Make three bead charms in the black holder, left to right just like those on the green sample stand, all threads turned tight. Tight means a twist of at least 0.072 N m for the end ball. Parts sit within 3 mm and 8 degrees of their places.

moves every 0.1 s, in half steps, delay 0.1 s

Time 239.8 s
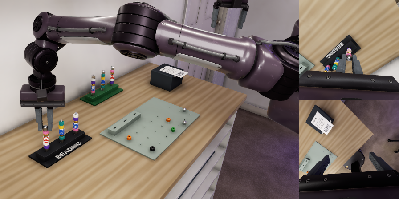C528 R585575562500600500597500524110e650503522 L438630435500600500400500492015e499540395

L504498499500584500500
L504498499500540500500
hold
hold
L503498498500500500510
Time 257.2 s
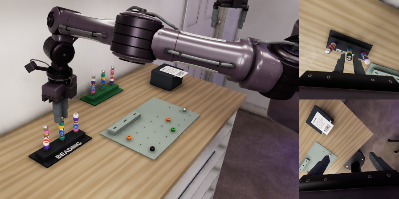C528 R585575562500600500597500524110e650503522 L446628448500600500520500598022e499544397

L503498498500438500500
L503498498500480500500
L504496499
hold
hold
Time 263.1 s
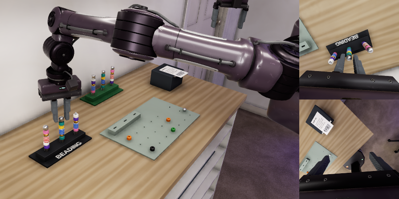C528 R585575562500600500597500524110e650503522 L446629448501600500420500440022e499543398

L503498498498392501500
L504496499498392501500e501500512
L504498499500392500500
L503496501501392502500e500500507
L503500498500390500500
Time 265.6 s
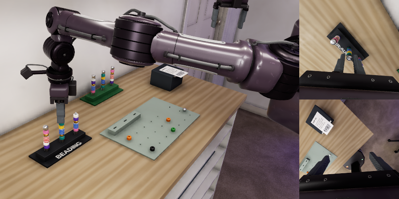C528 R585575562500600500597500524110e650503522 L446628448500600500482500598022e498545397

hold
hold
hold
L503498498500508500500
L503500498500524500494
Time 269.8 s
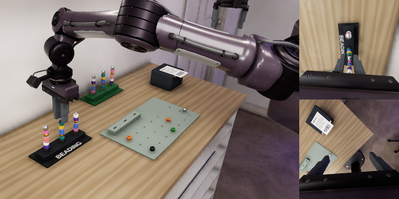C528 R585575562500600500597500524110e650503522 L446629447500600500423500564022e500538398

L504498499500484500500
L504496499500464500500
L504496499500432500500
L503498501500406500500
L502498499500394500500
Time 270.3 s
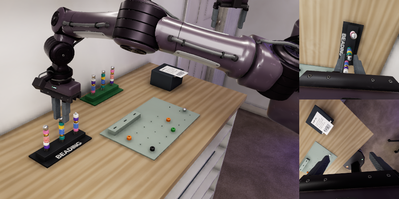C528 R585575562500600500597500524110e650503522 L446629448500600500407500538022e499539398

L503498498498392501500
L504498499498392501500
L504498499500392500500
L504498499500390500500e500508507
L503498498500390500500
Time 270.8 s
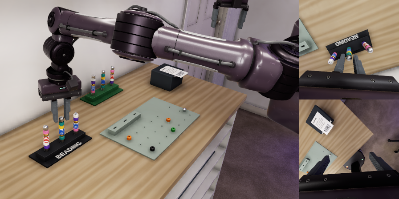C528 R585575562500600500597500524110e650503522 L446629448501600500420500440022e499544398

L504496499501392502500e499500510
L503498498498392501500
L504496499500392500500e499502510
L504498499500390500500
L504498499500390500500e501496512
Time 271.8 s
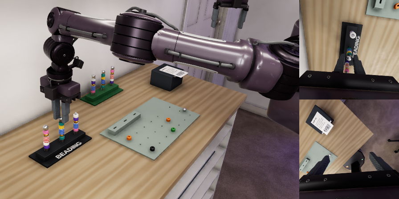C528 R585575562500600500597500524110e650503522 L446629448500600501592500460022e498544397

L506496501500392500500e501498512
L503500498500390500500
L503496501500390500500e500500514
L505498497500390500500
L504496499500392500500e500498514
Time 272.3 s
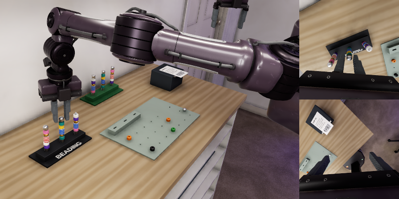C528 R585575562500600500597500524110e650503522 L446629447500600500580500560022e499544397

L503500498500392500500
L503496501500392500500e499508513
L506498498500398500500
L504498499500436500500
hold
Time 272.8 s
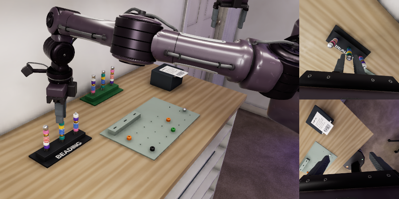C528 R585575562500600500597500524110e650503522 L446629448500600500491500600022e498545397

hold
hold
L504498499500500500487
hold
hold
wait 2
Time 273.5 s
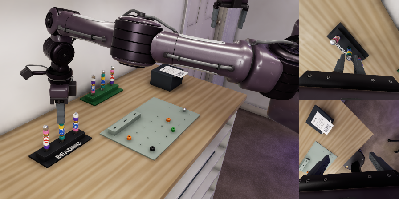C528 R585575562500600500597500524110e650503522 L446629448500600500482500598017e498546397

hold
L504498499501508502500
L504498499501524502495
L504498499500552500500
L504498499500584500500e502484518
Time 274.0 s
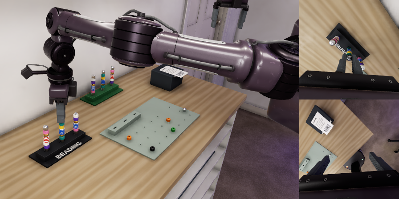C528 R585575562500600500597500524110e650503522 L446629448500600500490500600014e498545396

L503498501500602500500
L504498499500608500500
L503498498500608500500
L503498498501608502500
L504498499501608502500
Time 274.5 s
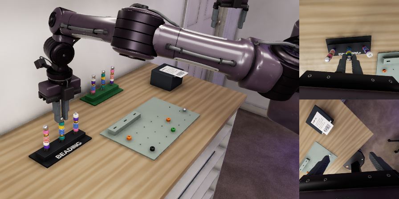C528 R585575562500600500597500524110e650503522 L446629448500600500574500567014e499542398

L504498499500610500500e503482519
L504498499500610500500
L504498499500608500500e502496513
L504498499500608500500e499506510
L503498498500610500500
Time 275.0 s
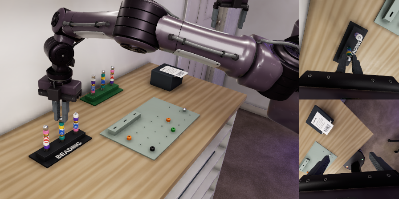C528 R585576562500600500597500524110e650503522 L446629448500600500595500470014e500538398

L503498498501610502500e499502510
L504498499501608502500
L504498499500608500500e500502514
L504498499500610500500e499506513
L504498499500608500500
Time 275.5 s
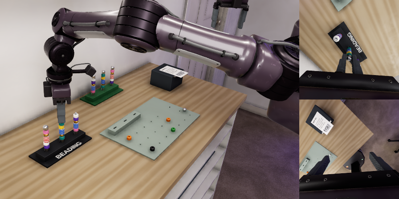C528 R585575562500600500597500524110e650503522 L446629448500600500522500402014e500538399

L504498499500608500500e499506510
L504498499500610500500
L503498498500608500500e499504510
L503498498500610500500
L503498498502610499500e499504510
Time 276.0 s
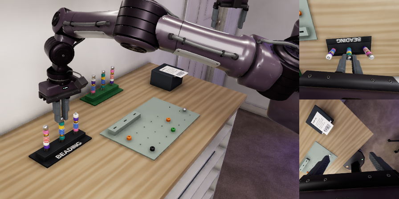C528 R585575562500600500597500524110e650503522 L446629448500600499426500432014e500538399

L504498499500608500500
L504498499500608500500e499506510
L504498499500610500500
L503498498500608500500
L504498499500584500500e500500514
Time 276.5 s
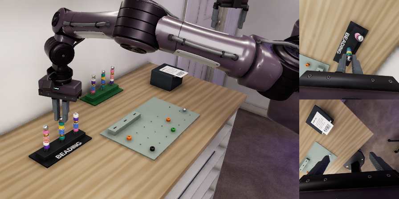C528 R585575562500600500597500524110e650503522 L446629448500600500405500530014e500538398

L504498499500540500500
hold
hold
L503498498500500500510
L503498498500500500508
hold
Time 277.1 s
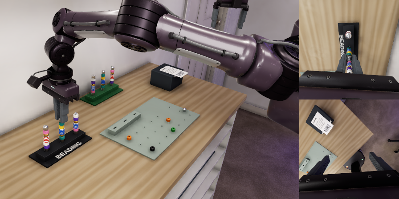C528 R585575562500600500597500524110e650503522 L446629448500600500423500564014e500537399

hold
L504496499500498500500
L504496499500484500500
L504496499500464500500
L504498499500432500500
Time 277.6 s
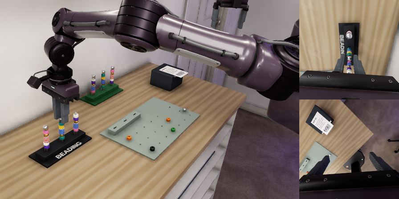C528 R585575562500600500597500524110e650503522 L446629448500600500420500559022e500538398

L504498499500404500500
L503498498500394500500
L502498499498392501500
L504498499498392501500
L504498499500392500500
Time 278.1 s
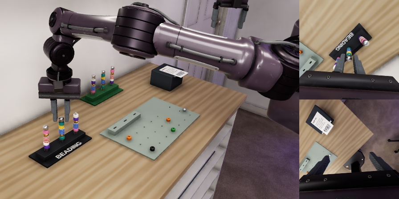C528 R585575562500600500597500524110e650503522 L446629447500600500403500477022e499542398

L503498498500390500500
L503498498500390500500e501498512
L504496499500392500500
L504494502501392502500e499502510
L504500499498390501500
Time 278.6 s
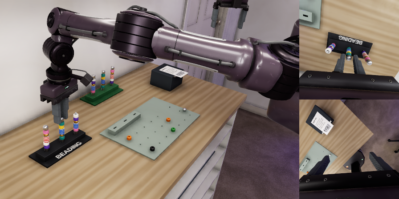C528 R585575562500600500597500524110e650503522 L446629448501600500470500405022e499543397

L503498498500392500500e499502510
L503498498500392500500
L504496499500390500500e501498512
L506498498500390500500
L504496499498392501500e499506510
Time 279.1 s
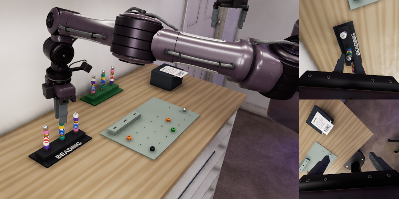C528 R585575562500600500597500524110e650503522 L446629447501600500568500427022e499544397

L503498498500392500500e500496514
L503498501500392500500
L504498499500390500500e501500512
L504498499500390500500
L504496499500392500500e499504510
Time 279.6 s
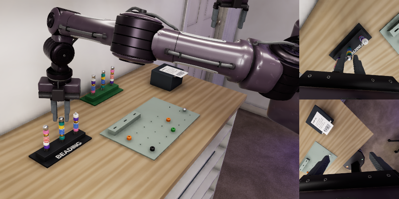C528 R585575562500600500597500524110e650503522 L446629447500600500598500522022e499544397

L505498497500392500500e499502510
L504498499500390500500e501498512
L504498499500390500500
L503496501500392500500e500504514
L503498498500400500500
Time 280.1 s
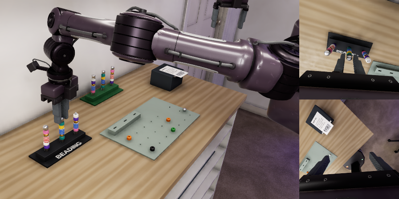C528 R585575562500600500597500524110e650503522 L446629448500600500530500595022e498544397

L504496499500438500500
L505498497500478500500
hold
hold
L504498499500502500487
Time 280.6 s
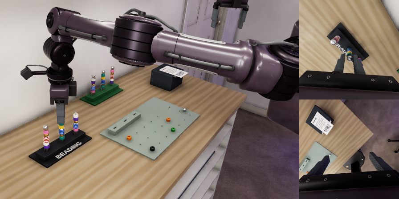C528 R585575562500600500597500524110e650503522 L446629447500600500481500598022e498545397

hold
hold
hold
hold
hold
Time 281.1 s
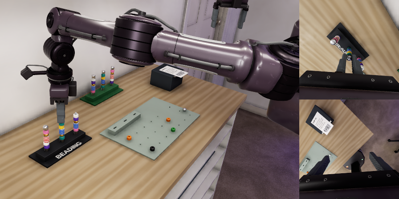C528 R585575562500600500597500524110e650503522 L446629447500600500482500598014e498545397

L504498499500502500495
L504500499500516500500
L504502499500536500500
L504504499500566500500
L503504498500594500500
L503504498500608500500e502486511
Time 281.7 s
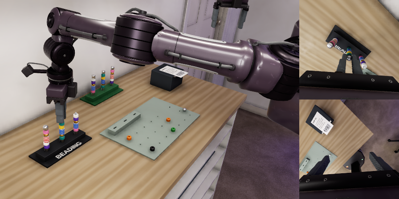C528 R585575562500600500597500524110e650503522 L446629448500600500511500599014e498544397

L503504498500610500500
L503504498500610500500
L503502498500610500500
L503502498500610500500
L503502498500612500500e504482517
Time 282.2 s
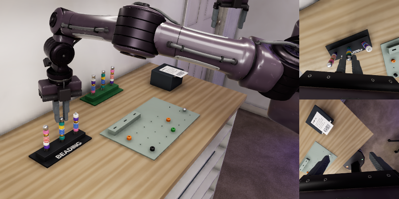C528 R585575562500600500597500524110e650503522 L446629448500600500591500542014e499541398

L503502498500612500500e503488512
L503502498499610503500
L503502498500610500500e499506510
L503502498500610500500
L503502498500610500500e499506510
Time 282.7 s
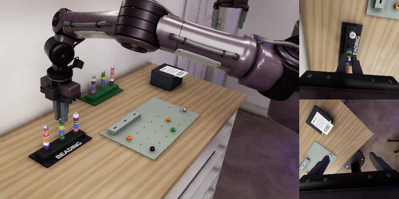C528 R585575562500600500597500524110e650503522 L446629448500600500582500442014e499538399

L504502499500610500500e498510508
L504502499500610500500
L503502498500610500500e501500512
L503502498500610500500
L503502498500610500500e499506510
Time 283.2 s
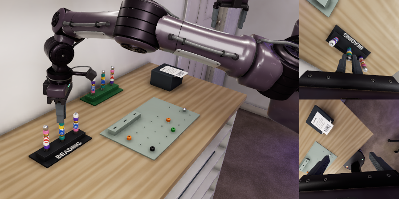C528 R585575562500600500597500524110e650503522 L446629448500600500491500400014e499538399

L503500498500610500500
L503500498500610500500e499504510
L504500499500612500500e498510508
L503500498500610500500
L503498498500610500500e499502510
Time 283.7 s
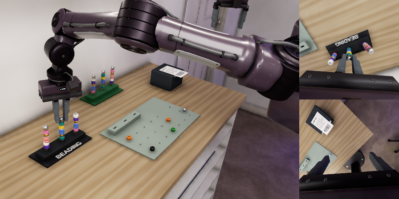C528 R585575562500600500597500524110e650503522 L446629448500600499409500458014e499539399

L504498499500610500500
L503498501502610499500e501500509
L504498499500602500500
L504498499500562500500
L504498499500522500500
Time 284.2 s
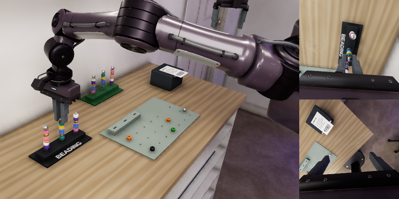C528 R585575562500600500597500524110e650503522 L446630447500600500417500556014e500538399

hold
hold
L503498498500500500510
L503498498500500500509
hold
hold
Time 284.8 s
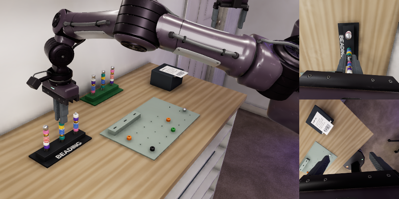C528 R585575562500600500597500524110e650503522 L446630448500600500423500564016e500537399

hold
hold
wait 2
L507466503500498500500
L514440507500490500500
L544450526500468500500
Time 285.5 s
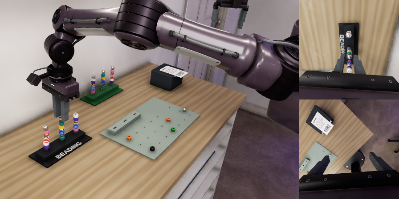C528 R585575562500600500597500524110e650503522 L446625448500600500422500562023e500536399

L570480544500444500500
L583500556500432500500
L585512556500428500500
L586516558500428500500
L586516558500428500500
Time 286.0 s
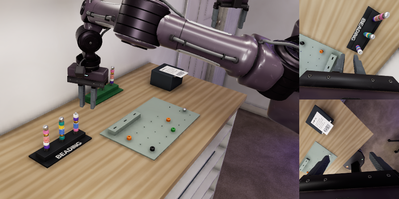C528 R585575562500600500597500524110e650503522 L466623461500600500401500511023e500536397

L586516558500428500500
L586516558500428500500e504498545
L588514557500428500500e507494553
L586514558500428500500e507504553
L586516558502428499500e510502558
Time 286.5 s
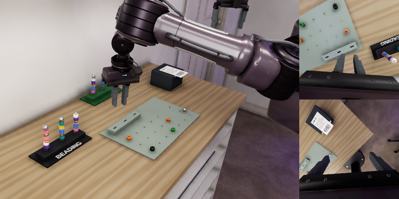C528 R585575562500600500597500524110e650503522 L489628477500600499416500445023e500537406

L584516557502428499500e513504563
L584516557500428500500e515512567
L586516558500428500500e520508570
L585516556500428500500e525508570
L585516556500430500500e528516570
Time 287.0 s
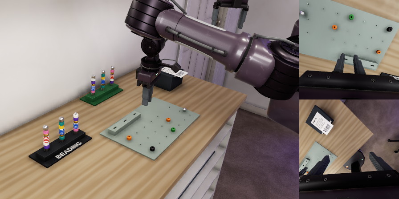C528 R585575562500600500597500524110e650503522 L513633494500600500470500405023e504538422

L585516556500428500500e534514573
L584514557500428500500e540512572
L583516556500428500500e548512572
L583516556501430502500e551516569
L578514552501434502500e549526563
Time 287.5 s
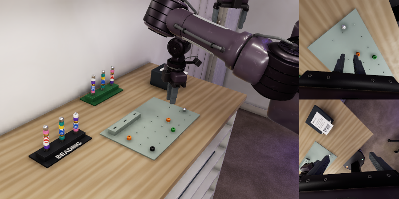C528 R585576563500600500597500524110e650503522 L536637510500600500537500407023e514542442

L571514546502438499500e549528556
L554520534502454499500e543520543
L535524520500470500500e535512532
L516522509e522508519
L503516501502496499500
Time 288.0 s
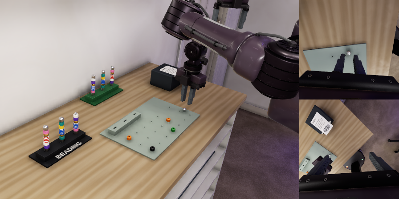C528 R586576563500600500597500524110e650503522 L551643520500600499573500432023e526547455

L499508496502498499500
hold
hold
hold
hold
hold
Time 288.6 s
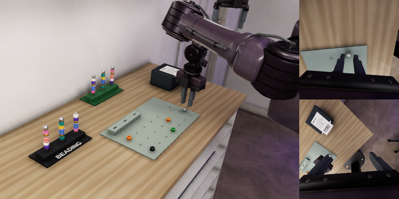C528 R586575563500600500597500524110e650503522 L551645520500600500574500433023e527548456

L498498497
L494500494
hold
hold
L501502497
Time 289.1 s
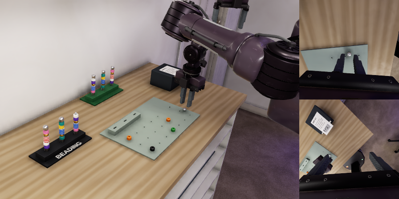C528 R586575563500600500597500524110e650503522 L550645520500600500574500432023e526548455

L501518497
L502534496
L501532497
L501522497
hold
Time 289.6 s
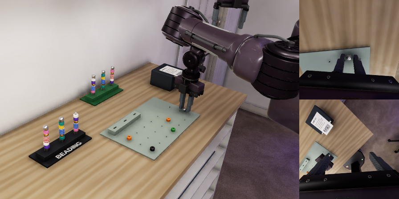C528 R586576563500600500597500524110e650503522 L550652520500600500574500433023e527551456

hold
L501498497
hold
L499500496500500500477
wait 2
L501498497
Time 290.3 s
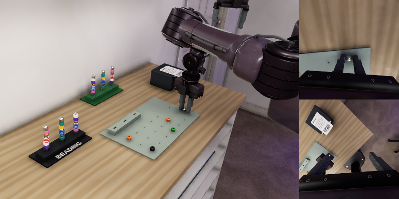C528 R586575563500600500597500524110e650503522 L551653520500600500574500432016e527552456

hold
hold
L497466495500498500500
L488434489500492500500
L460434472500472500500
L432452452500452500500e450474449
